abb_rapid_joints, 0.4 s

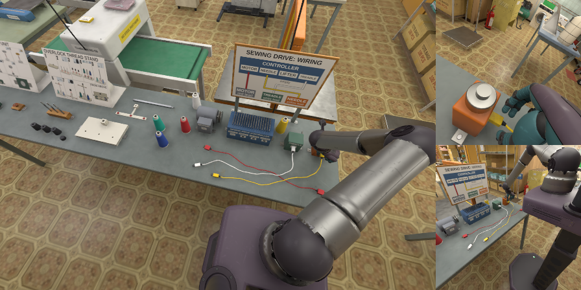R joints 40 78 31 84 69 -53 -27, 572 -255 84, 20 0 -98, 2 -100 0, 29, tips 15 25 125, 23 68 126, 6 69 125, -10 41 63, -22 39 57. Torso joints 883. Base. Camera 9 167 952, 49 12 -86, 23 -97 0
MoveAbsJ [39.7,78.1,30.9,84.4,68.9,-53.2,-27.0], vmax, fine, tool0;
g_MoveTo 28.6;
Set_thumb [14.8,24.9,124.8];
Set_index [23.1,68.4,125.6];
Set_middle [6.3,68.7,125.5];
Set_ring [-10.3,40.6,62.7];
Set_little [-21.6,39.3,56.6];
Set_torso [882.8];
Set_base [0.0,0.0,0.0];

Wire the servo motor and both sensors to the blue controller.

MoveAbsJ [36.1,74.4,31.2,103.4,50.9,-54.6,-17.4], vmax, fine, tool0;
g_MoveTo 32.6;
Set_thumb [14.8,22.9,124.8];
Set_index [24.1,70.4,125.6];
Set_middle [6.3,70.7,125.5];
Set_ring [-10.3,40.6,65.5];
Set_little [-21.5,39.1,59.5];
Set_torso [883.9];
